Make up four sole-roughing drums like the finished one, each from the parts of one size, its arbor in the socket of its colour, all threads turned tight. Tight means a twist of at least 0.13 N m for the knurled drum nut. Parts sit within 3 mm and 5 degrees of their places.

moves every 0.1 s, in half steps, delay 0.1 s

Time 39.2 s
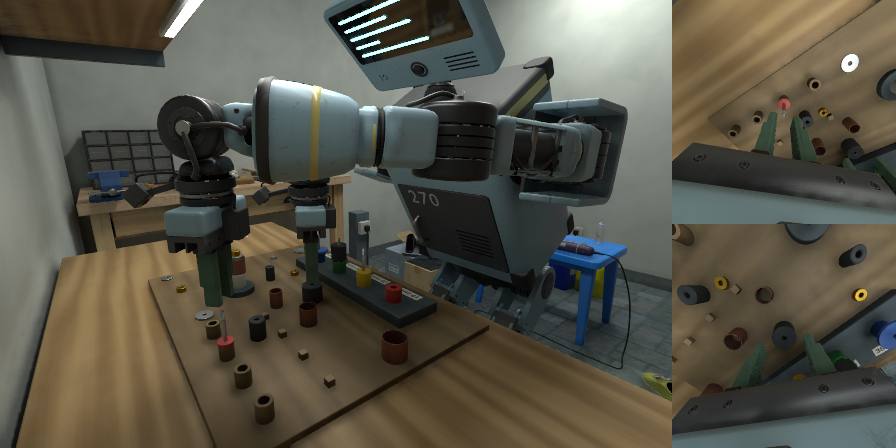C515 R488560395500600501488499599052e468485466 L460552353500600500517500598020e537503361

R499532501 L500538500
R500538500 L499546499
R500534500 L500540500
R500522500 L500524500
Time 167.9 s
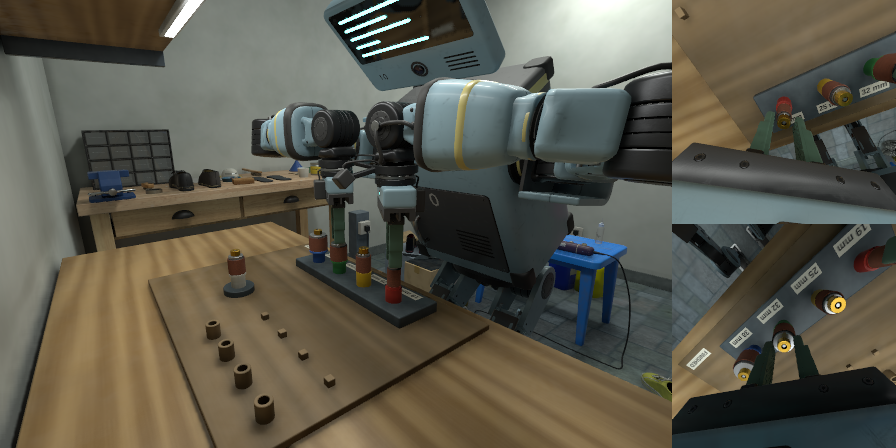C515 R500551417501600499522499402027e456501481 L523552384500600500492500600027e577500329

R501500499500392500500 L500500500501386501500e506486500
R500500500501394499500 L500500500500386500500
R500500500501394501500 L500500500500386500500
R500502500501394501500 L500500500500388500500
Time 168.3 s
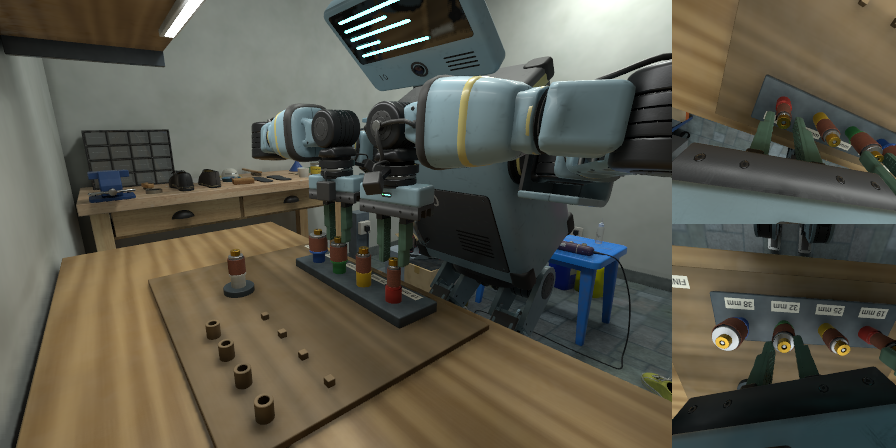C515 R500551417501600500589499455027e456504480 L523552384500600500415500552027e578498330

R500500500500394500500e500504497 L500500500500386500500e499486501
R500500500501394499500 L500500500500388500500
R500500500500400500500 L500500500500394500500
R500500500500438500500 L500500500501434501500
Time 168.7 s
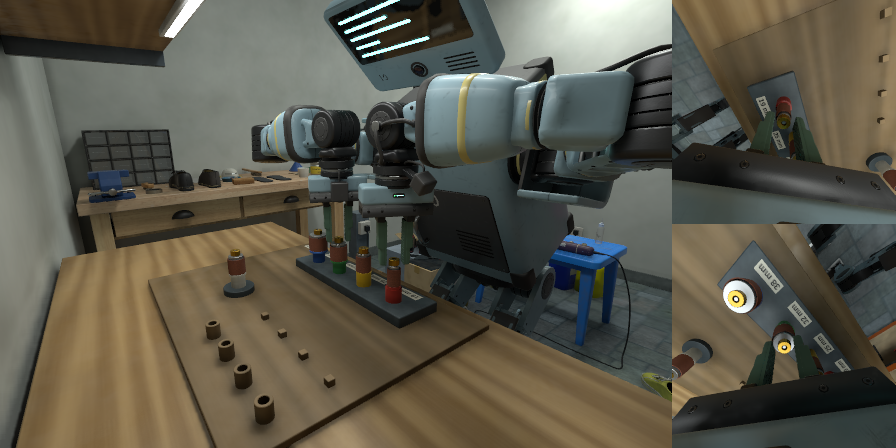C515 R500551417501600501595499530027e456505479 L523552384500600500404500473027e578496330

R500500500500476500500 L500500500500474500500
L500500500500496500500
R500500500500500500483 L500500500500500500483
hold
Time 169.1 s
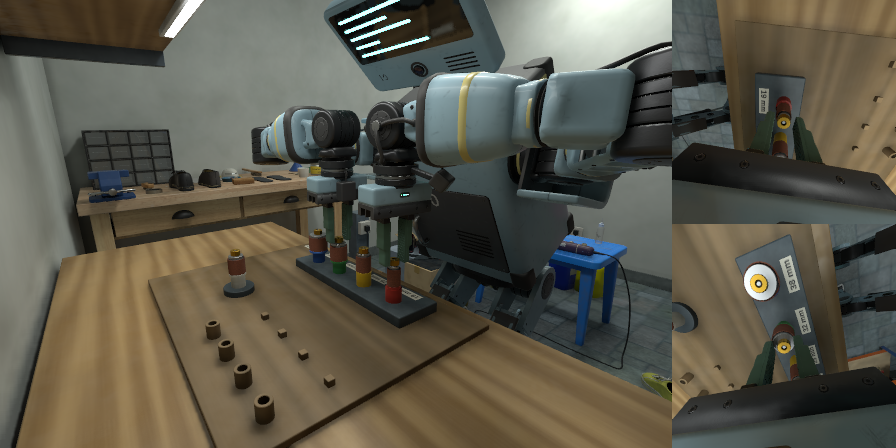C515 R499551417501600500588499548027e456506479 L523552384500600500411500454027e578496330

hold
hold
R500500500500508500500 L500500500500508500500
R500500500500544500500 L500500500500546500500e499500501
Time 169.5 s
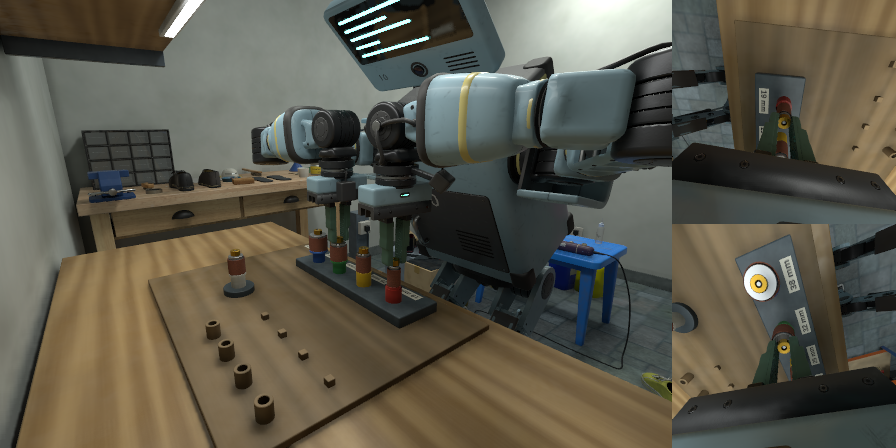C515 R500551417501600500588499547017e456506479 L523552384500600500411500454016e578496330

R500500500500584500500 L500500500500588500500
R500500500500602500500e500488503 L500500500500608500500
R500500500500604500500 L500500500500612500500
R499500499500606500500 L500500500500614500500
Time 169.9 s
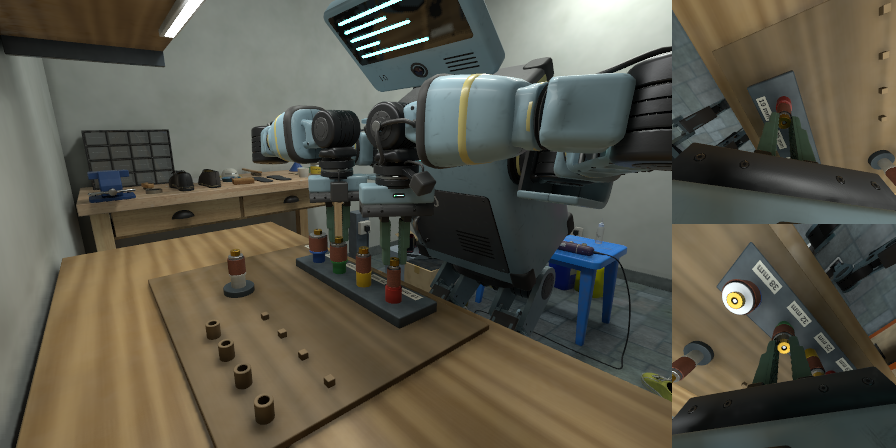C515 R500551417501600501600499490017e456504480 L523552384500600500401500515016e578498330

R499500499499608501500 L500500500500614500500e499508501
R499500499499606501500 L500500500500614500500
R499500501499606501500e498484507 L500500500500614500500
R499500501500606500500 L500500500500612500500
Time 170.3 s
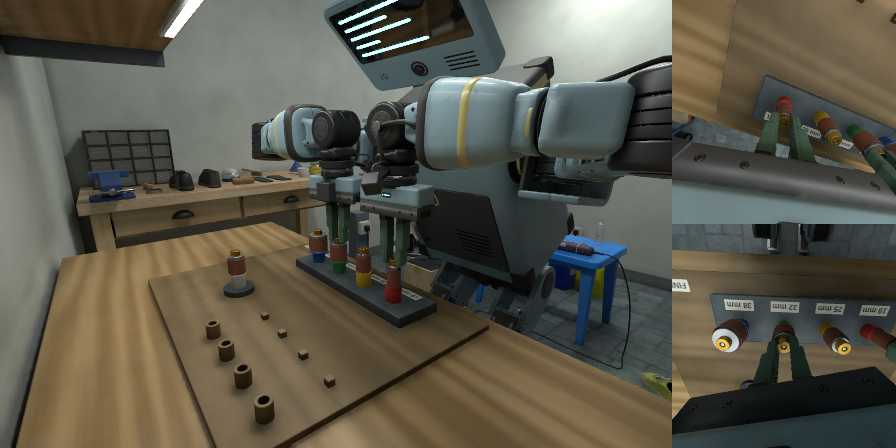C515 R500551417501600500563499423016e456502480 L523552384500600500446500584016e578500329

R499500501500606500500 L500500500500614500500
R499500501500606500500 L500500500500612500500e496508501
R499500501499606501500e501486501 L500500500497614500500
R499500501499606501500 L500500500499614501500
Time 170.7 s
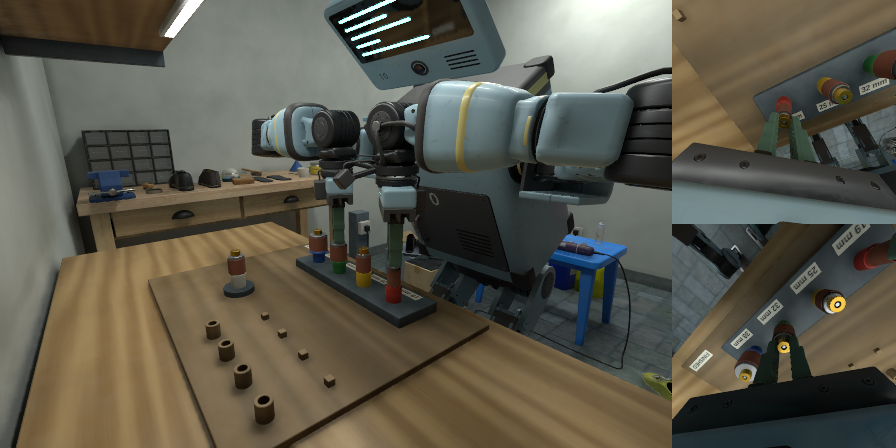C515 R500551417501600500490500400016e456500480 L523552384500600500525499597016e578502329

R497500500499606501500 L500500500500612500500
R497500500500606500500e501482499 L499500499500612500500e496510501
R497500500499606501500 L500500500500614500500
R497500500499606501500 L500500500500614500500e500504500
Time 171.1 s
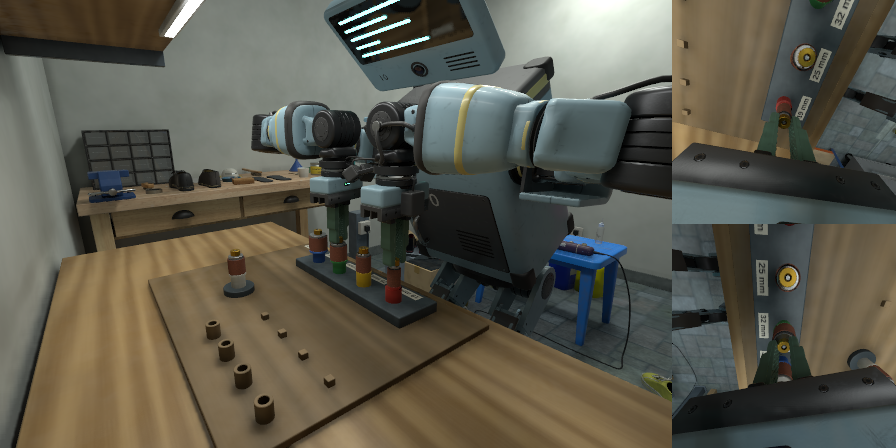C515 R500551417500600500423500436016e457496481 L523552384500600500589500546016e577504329

R497500500499606501500 L500500500500614500500
R497500500499606501500 L500500500500614500500
R497500500499608501500 L500500500500614500500
R497500500500608503500e506480500 L500500500500614500500e497504503
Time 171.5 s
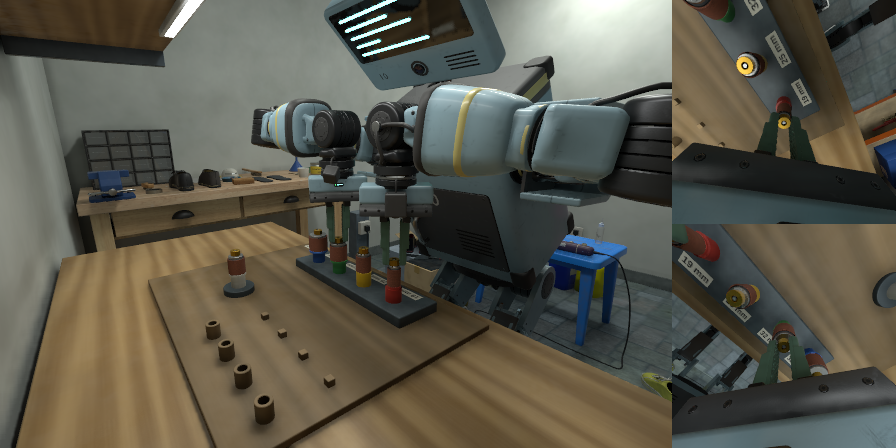C515 R500551417500600499400500509016e457494481 L523552384500600500594500465016e577506329

R497500500500606503500 L500500500500612500500
R499500501500606503500 L500500500500614500500
R497500500499606501500e504482502 L500500500500614500500e500502500
R497500500499606501500 L500500500500614500500
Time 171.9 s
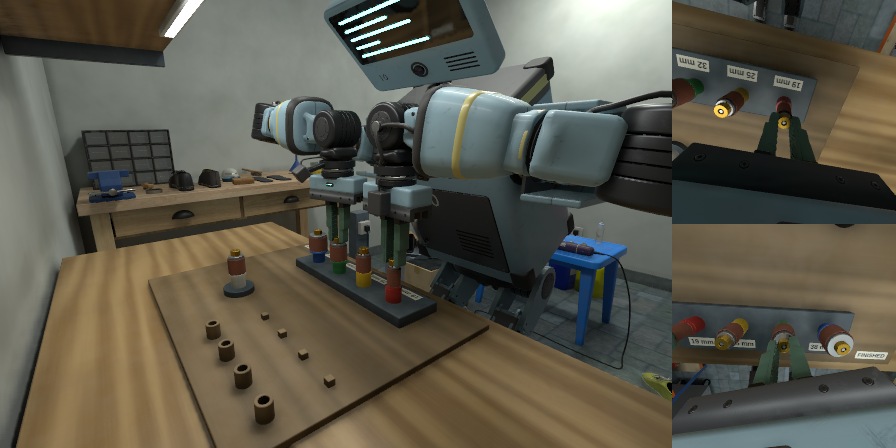C515 R500551417500600500436500577016e458490481 L523552384500600500536500407016e577507329

R499500501500606500500 L500500500500612500500
R499500501500606500500e507480499 L500500500500614500500
R499500501500606500500 L500500500500606500511
R499500501501606501500 L500500500500566500500
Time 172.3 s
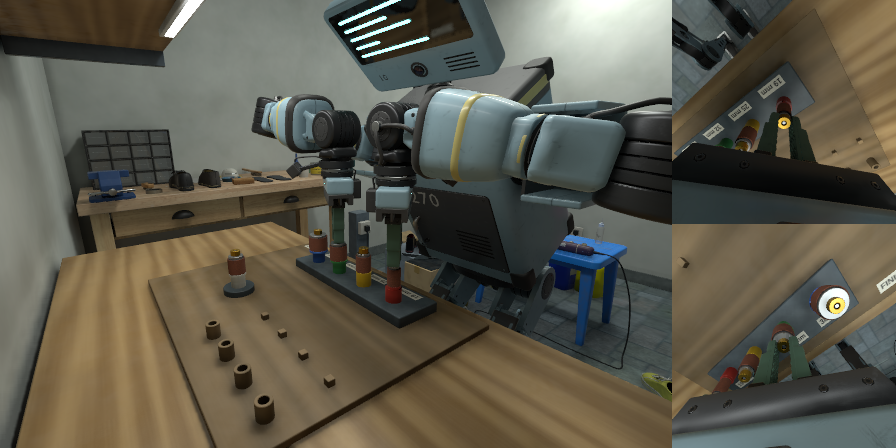C515 R500551417500600500508500600016e459487481 L523552384500600500456500410016e576509329

R497502500501598501500 L500500500500524500500
R497502500500562503500e506482500
R497500500499524501500
hold
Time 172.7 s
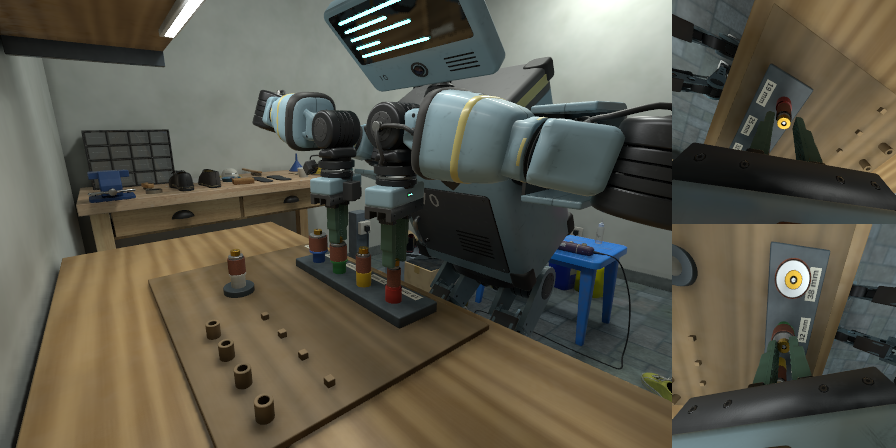C515 R500551417500600501561499579016e460484481 L523552384500600500439500421027e576510329

hold
hold
hold
R499500501500498500511 L500500500500456500500e499492501
R499500501500492500500 L500500500500412500500
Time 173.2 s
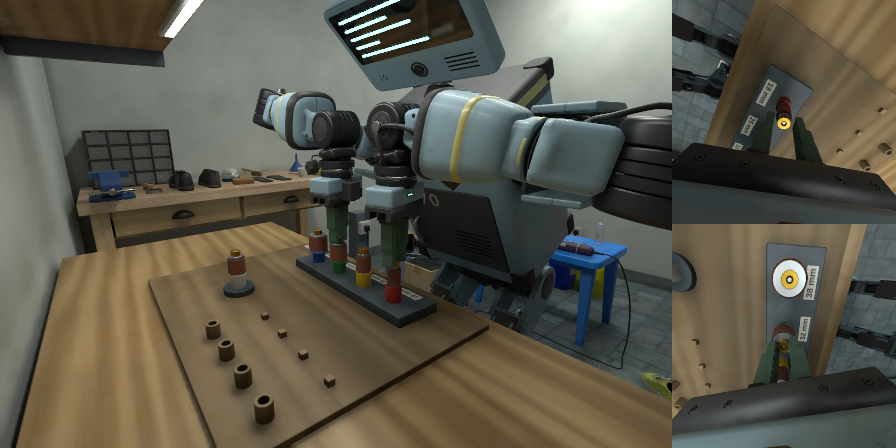C515 R500551417501600501562499579020e460484481 L523552384500600500449500414027e577509329

R499500501501456501500 L500500500500394500500
R500500500501416501500 L500498500500394500500e503490500
R501502499500398500500 L500500500500396500500
R501502499500392500500 L499502499500394500500
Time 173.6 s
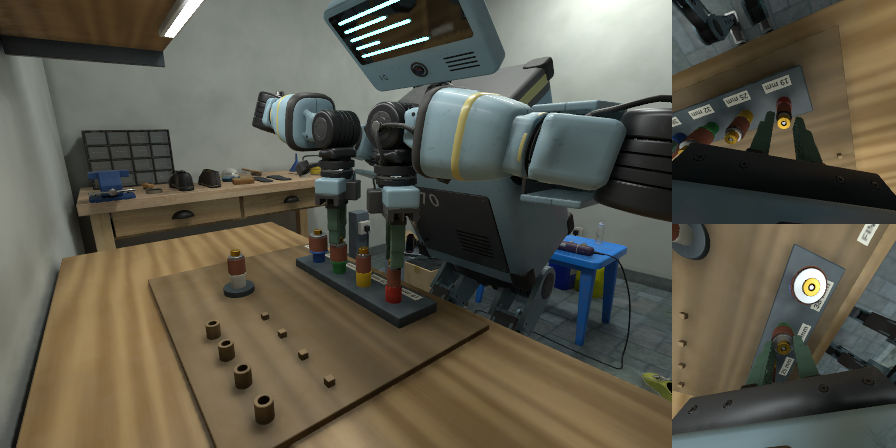C515 R499551417499600501516499599027e459486481 L523552384500600500524500403027e577507329

R500502500501394499500 L500504500500394500500e500492500
R499498499500394500500 L500500500500392500500
R500500500500394500500e497512500 L500498500500394500500
R500500500500392500500 L500498500500394500500
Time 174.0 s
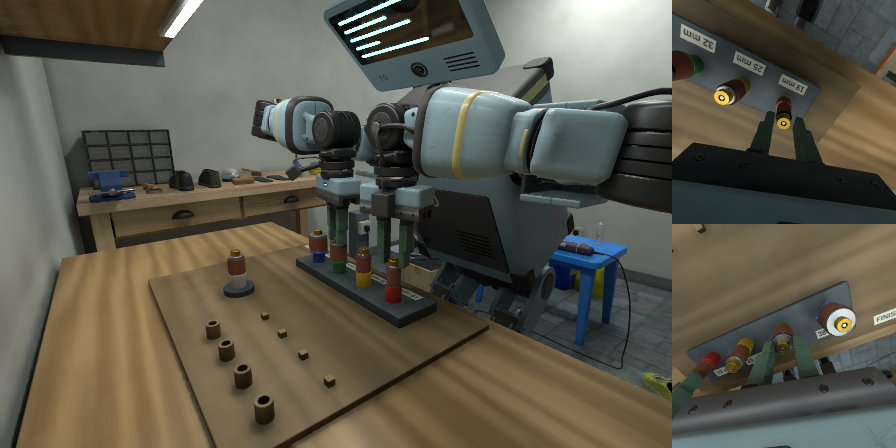C515 R499551417499600500442500581027e458490481 L523552384500600500585500448027e577506329

R501500499500392500500 L500500500500392500500
R500502500501394501500 L500502500500392500500e500492500
R500500500501394501500 L500500500500394500500
R501500501501392499500e497514500 L501500501500394500500
